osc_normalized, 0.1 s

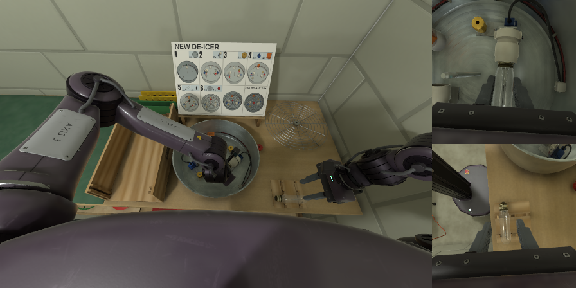R 274 -293 155, 0 38 -93, 100 0 0, 43. L 376 -25 44, 38 -15 -91, -69 -70 -17, 31. Base. Camera 122 -1 687, 51 2 -86, 3 -100 0

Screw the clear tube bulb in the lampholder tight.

[0.000, -0.003, -0.001, 0.000, 0.000, 0.000, 0.22, 0.001, -0.002, 0.006, 0.065, -0.067, -0.004, 0.50, 0.000, 0.000, 0.000]
